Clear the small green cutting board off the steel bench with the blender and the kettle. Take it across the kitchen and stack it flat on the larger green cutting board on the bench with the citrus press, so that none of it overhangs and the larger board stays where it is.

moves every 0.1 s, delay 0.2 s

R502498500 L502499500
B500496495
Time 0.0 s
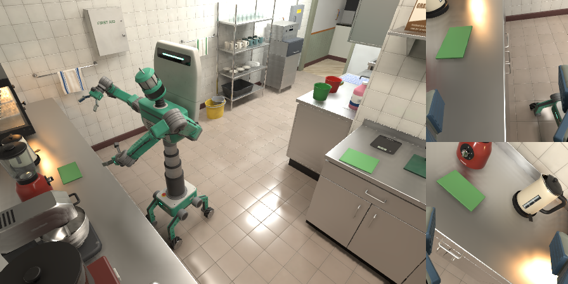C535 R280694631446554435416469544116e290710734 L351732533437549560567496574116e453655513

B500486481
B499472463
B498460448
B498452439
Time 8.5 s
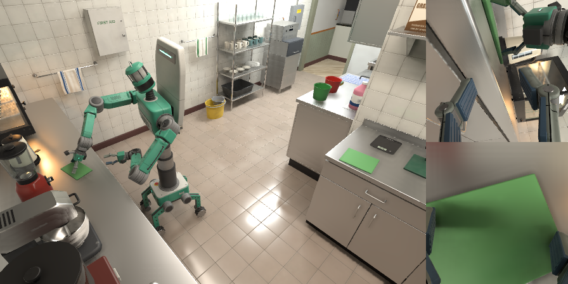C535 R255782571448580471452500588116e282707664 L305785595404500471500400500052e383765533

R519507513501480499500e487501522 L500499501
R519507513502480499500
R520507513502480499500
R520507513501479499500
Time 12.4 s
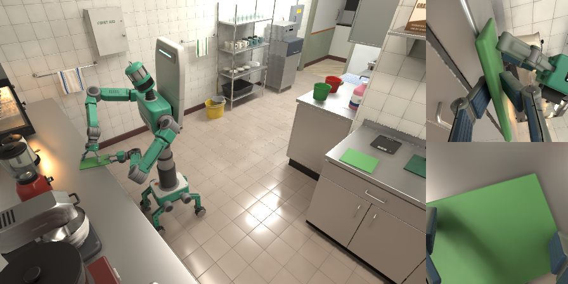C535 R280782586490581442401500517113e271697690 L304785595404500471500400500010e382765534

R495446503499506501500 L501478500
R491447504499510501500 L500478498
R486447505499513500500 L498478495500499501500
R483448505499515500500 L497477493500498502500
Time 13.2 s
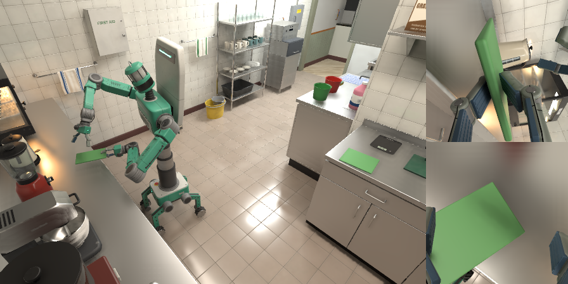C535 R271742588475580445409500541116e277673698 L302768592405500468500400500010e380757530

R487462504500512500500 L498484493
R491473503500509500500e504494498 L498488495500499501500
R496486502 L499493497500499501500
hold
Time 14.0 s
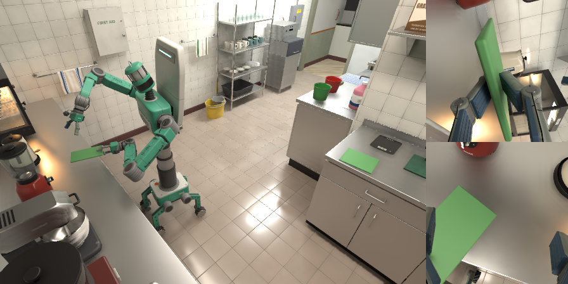C535 R263720590461579452422500563116e282663700 L300759587407500464501400500010e379753528

R501499500 L502498501
R501499499
hold
hold
L501498501
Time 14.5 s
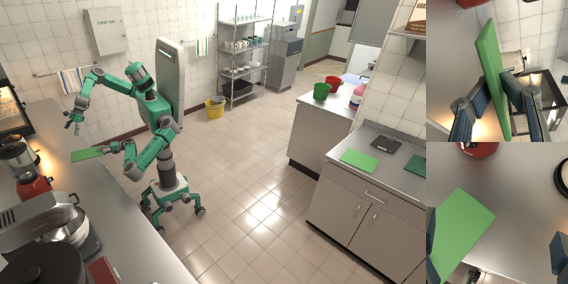C535 R263720590461579452422500563116e282663700 L300759587407500464501400500010e379753528

hold
B500501502
B499506509
B497513518
B495521528
B493528537
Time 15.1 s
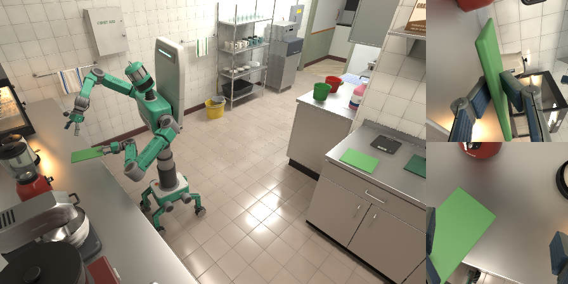C535 R265720588463579451421500561116e282663698 L302759585407500462500400500010e381753527

B492535546
B490540554
B489544562
B487548568
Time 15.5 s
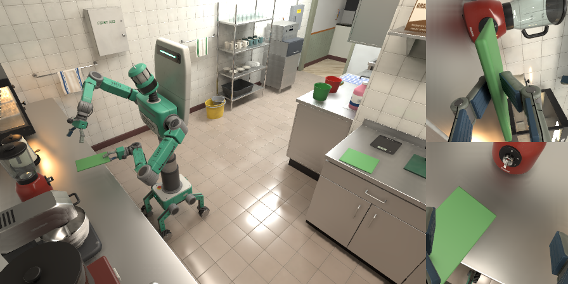C535 R284720563469579447414500552116e287663677 L321759565412500452500400500010e404753517

R502498502 B486552573
B484555578
B484558581
B483560583
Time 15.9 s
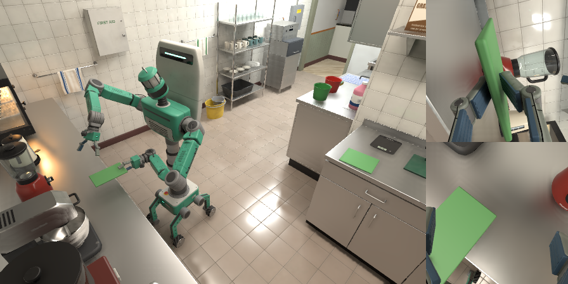C535 R322720527480579442406500533116e301663641 L357759537424500435500400500010e446753507

B483560583
B483559583
B484557581
B484555578
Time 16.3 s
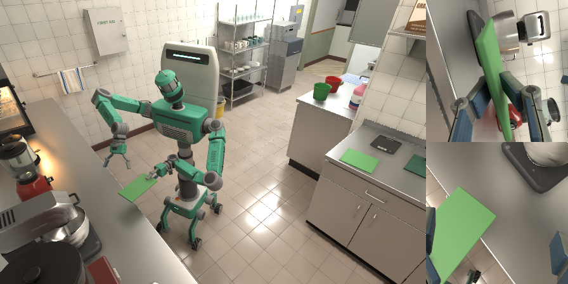C535 R376720495494579439400500509116e327663602 L408759514442500419501400500010e500753507

B485553574
B487549569
B489545562
B490540555
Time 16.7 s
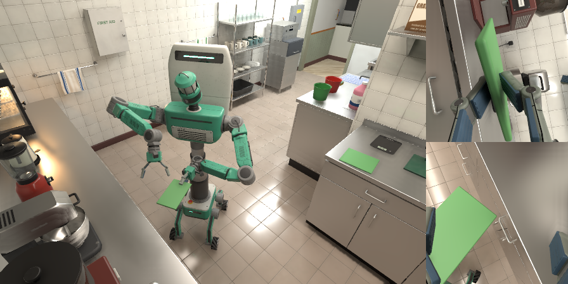C535 R431720479508579439401500487116e360663572 L459759504462500408501400500010e550753519

B491534547
B493527539
B495521530
B497514520
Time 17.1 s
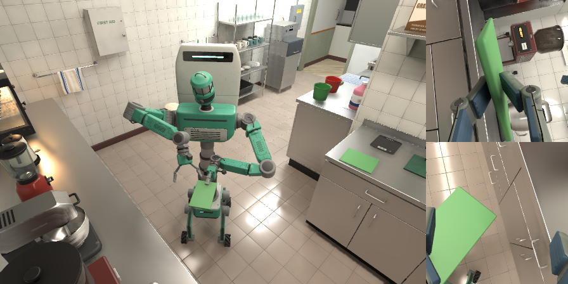C535 R471720475517579441404499472116e387663555 L494759504476500403501400500010e584753534

B499507510
B501502506
B506501509
B512502518
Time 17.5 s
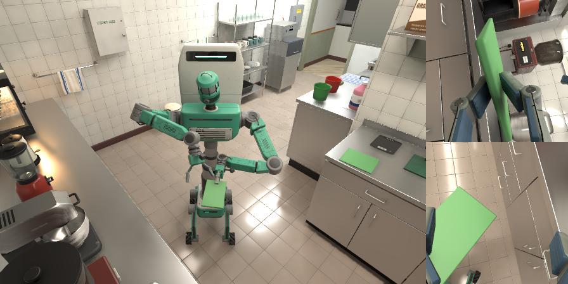C535 R484720475520579442406500467116e398664549 L505759505481500402501400500010e596753541

B517504528
B522506538
B528508546
B533509554
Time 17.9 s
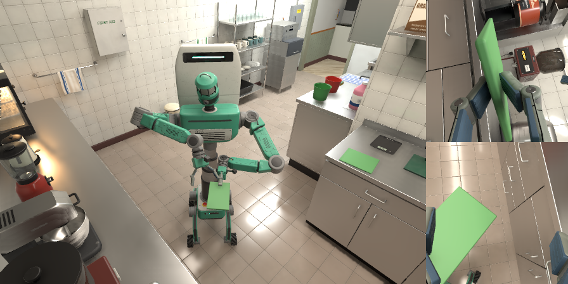C535 R492720469524579444408500461116e404664540 L512759501488500401500400500010e601753542

B536510561
B539510568
B542511573
B545512577
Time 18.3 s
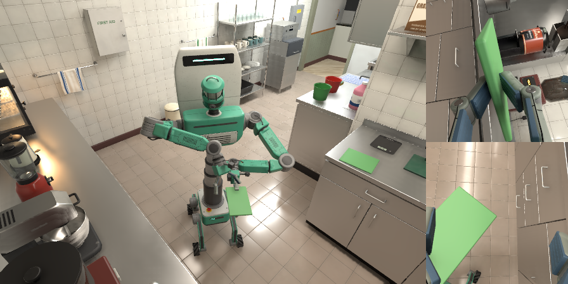C535 R523720457533579448416500446116e422664514 L538759491504500400500400500010e617753547

B547514580
B548514583
B548515584
B549515584
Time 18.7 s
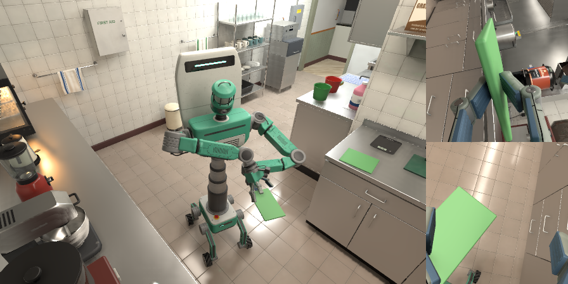C535 R566720449544579457430500428116e454663482 L572759485527500404500400500010e637753557

B549514583
B547513581
B544513577
B542512573
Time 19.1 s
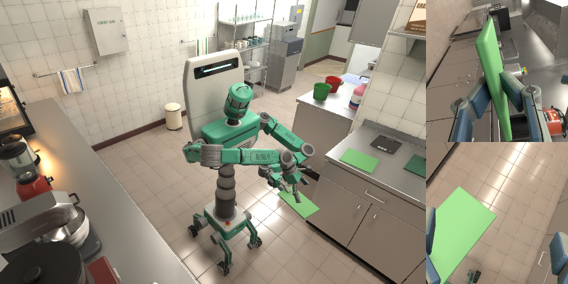C535 R614720451553579469450500413116e498663456 L611759488550500413500400500010e656753574

B539511568
B536510562
B532509554
B527507546
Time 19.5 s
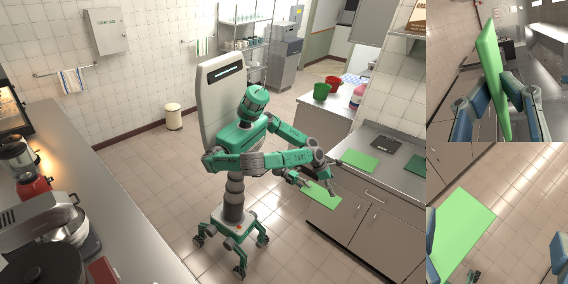C535 R653720463558579481469500405116e539663443 L642759498567500425500400500010e669753592

B522505538
B517504529
B512503520
B506501511
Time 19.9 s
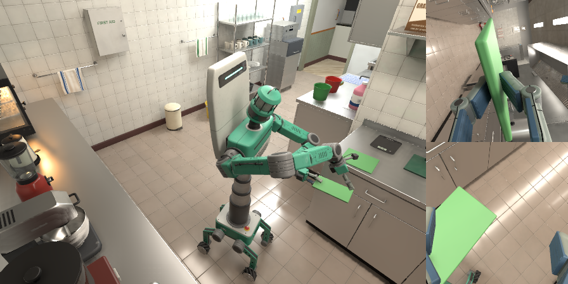C535 R676720474560579489482500402116e567663439 L661759508576500435500400501010e675753604

B503499506
B503497508
B507494515
B511491524
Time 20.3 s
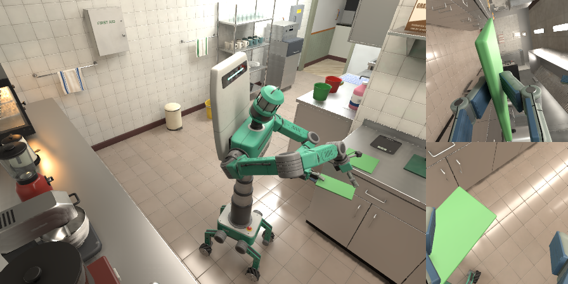C535 R681720477561579491485500401116e576663438 L664759511578499437500400501010e676753608

B515489533
B519486541
B523484549
B526481556
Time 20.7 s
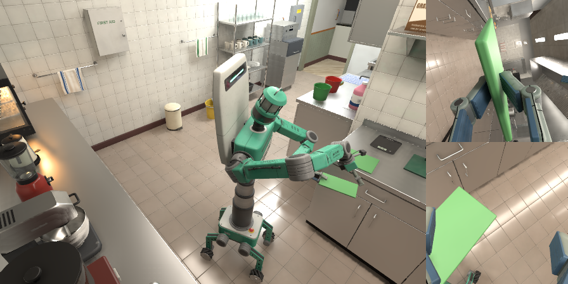C535 R689720481561579496493500400116e586664435 L671759513583500444500400501010e675753611

B529480562
B532478568
B534477573
B536475577
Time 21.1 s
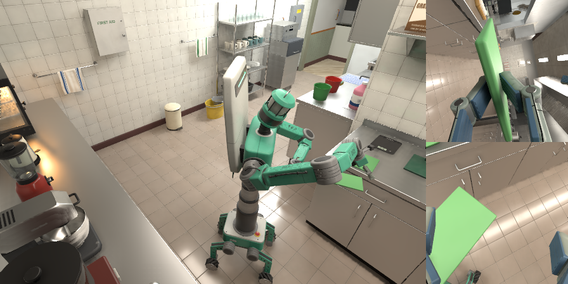C535 R707720493561579506510500400116e611664430 L683759521591500459500400501010e671753618

B538474580
B540473583
B540473584
B540473585
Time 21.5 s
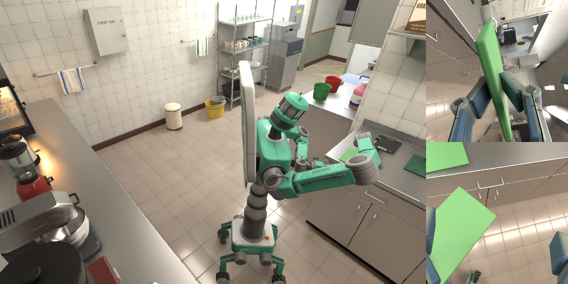C535 R727720513558579520532500405116e647664430 L697759535598500480500400500010e663753627

B540473585
B540474584
B539474582
B538475580
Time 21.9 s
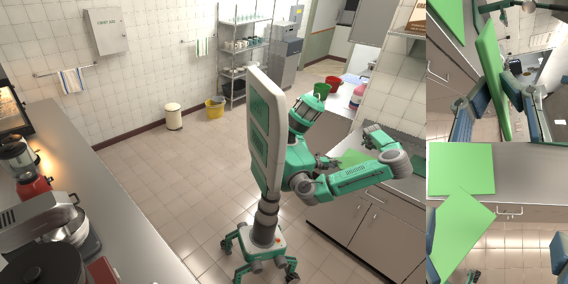C535 R743720539551579534555500416116e686663439 L709759553600500505500400500010e653753634

B536475576
B534477571
B531478566
B528480560
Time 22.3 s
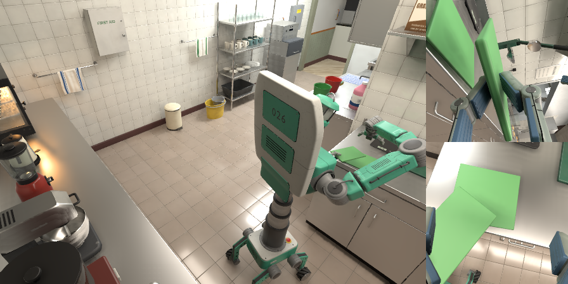C535 R752720566542579544572500431116e720663456 L715759572596500528500400500010e642753638

B525482554
B522485547
B518487539
B514490531
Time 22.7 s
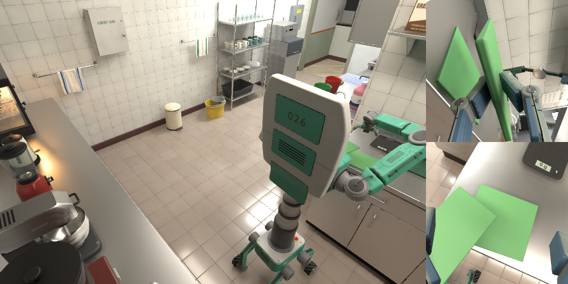C535 R754720587534579551583500445116e743663475 L717759587590500544500400500010e634753639

B510492523
B506495514
B503498506
hold
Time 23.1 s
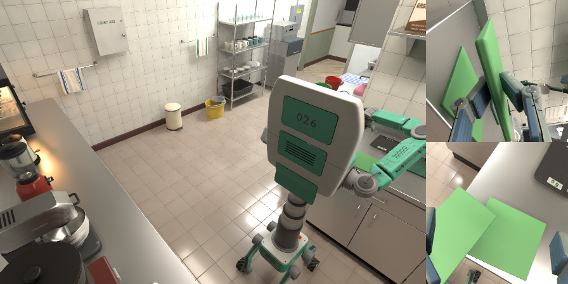C535 R754720598530579554588500452116e753663486 L717759595586500551500400500010e629753640

hold
hold
hold
hold
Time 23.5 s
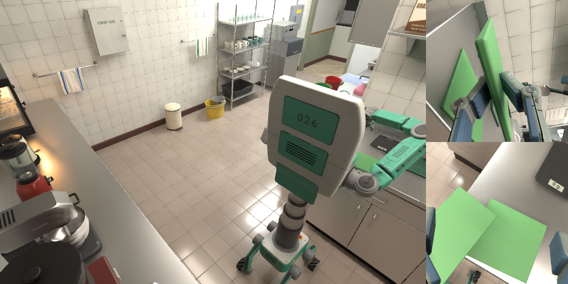C535 R754720599529579554588500452116e755663488 L717759595585500552499400500010e628753640

R500508496 L505504491500503499500
R500518493499499501500 L512511483500506500500
R502528490498498501500 L517516477501508500500
R503535488497498501500 L518516474501508500500
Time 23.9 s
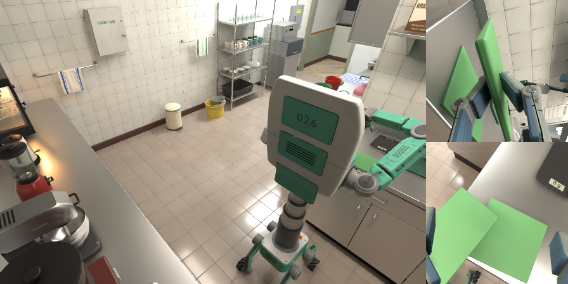C535 R754723598529579554588500452116e755664487 L718760593587499549499400501010e629753639

R503540486497498501500 L518517473500509500500
R503540486497498502500 L518517474500509500500
R503541486497498502500 L518518475500509500500
R503541486498498501500 L516518477500508500500
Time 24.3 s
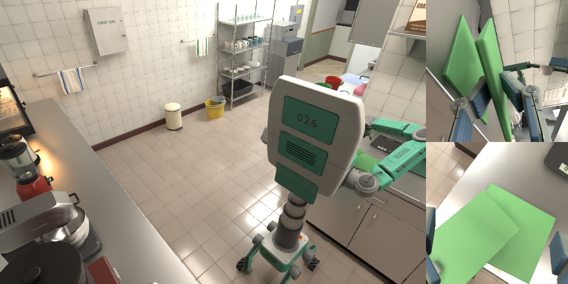C535 R755738594526582551589500455116e759669486 L726768583592500539500400500010e634756635

R502541486498498501500 L510520485501505500500
R502541487497498501500 L503520493501503499500
R501541489497499501500 L500519498500501499500
R500540492498499501500 L499515500
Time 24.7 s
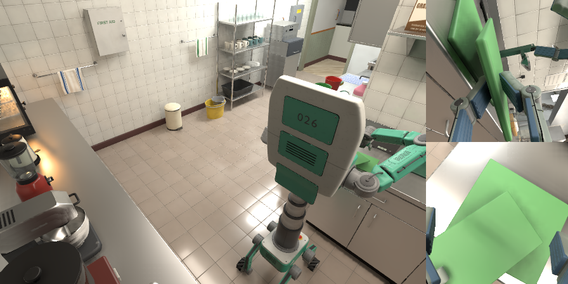C535 R757756588523584549591500458116e763676486 L733777575595500530500400499010e638759630

R500536495 L499507500
R499529498 L498502500500500500540
R498521499 L498499499500500500540
R498515499 L498499500500500500540
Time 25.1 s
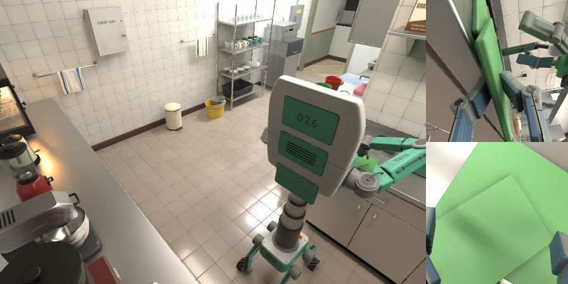C535 R758773585521586547591500459116e766684488 L733783575596499529499400500010e637762628

R499512500 L498498500500500500540
R500510500 L499498500500500501535
R502506500500504500500
R505504498499509500500 L499499500
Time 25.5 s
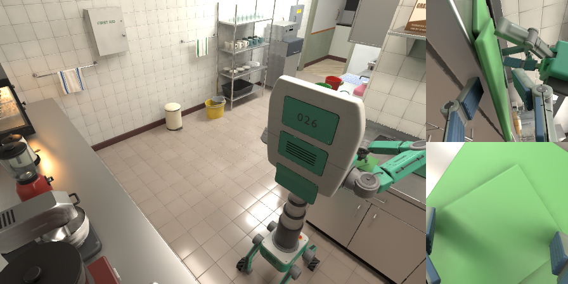C535 R758780585521585547591500459116e767689490 L732783575596499529500400500050e637762628

R508504499499514500500
R511504499500518500500
R512504499500519500500
R512504498499520500500
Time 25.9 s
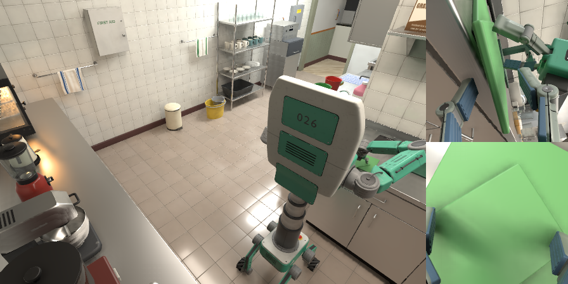C535 R760780585528585544585500447116e766690491 L732783575596500529500400500050e637762628

R512504498499520500500
R512504498500520500500
R512504498500520500500
R511504497500520500500
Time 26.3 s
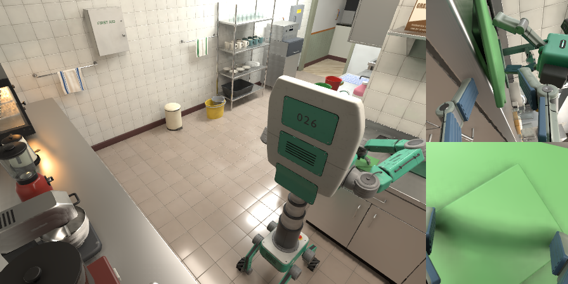C535 R765780585538586535567500426116e765691495 L732783575596500529500400500050e637762628

R510504497499519500500
R509504497499519500500
R510504498500520500500
R510504498500520500500
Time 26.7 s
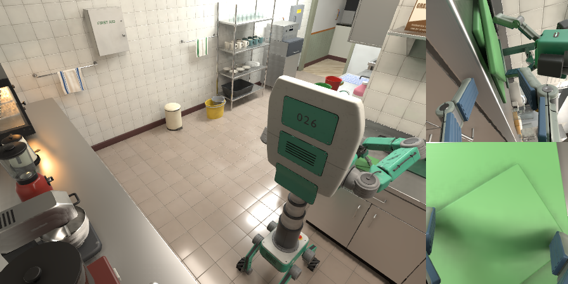C535 R770780585546586523545500411116e763692500 L732783575596500529500400500050e637762628

R509504498500520500500
R508504497500520500500
R507504498500519500500
R506504498500518500500
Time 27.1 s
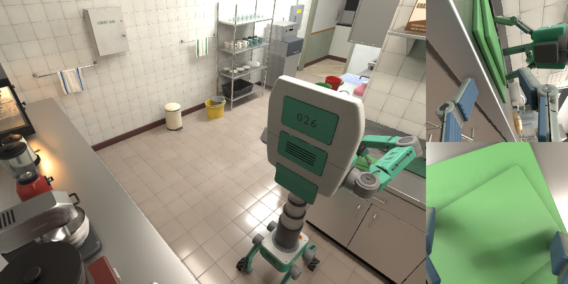C535 R774780584551585510519500402116e760694505 L732783575596500529500400500050e637762628

R505504498500515500500
R504504498500512500500
hold
hold
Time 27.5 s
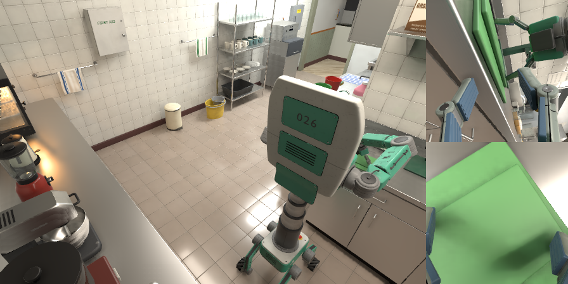C535 R776780584552585498497500400116e758696509 L732783575596500529500400500050e637762628

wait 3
L500499500
hold
hold
R500493498 L492499498
R500480498 L483499495
R499463499500499500500 L479499493
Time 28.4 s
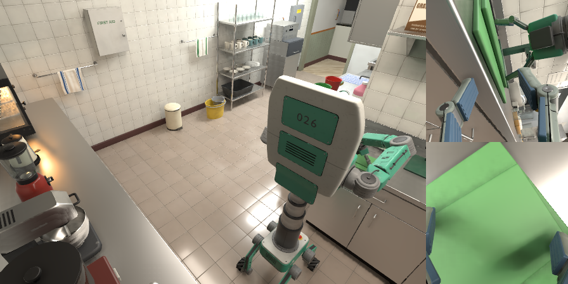C535 R777780584552585497493500400116e757697510 L732783575596500529500400500050e637762628

R495454500500496499500 L481498493500500499500
R493456501500491498500 L488498496
R491463503500486498500
R490468503501484498500
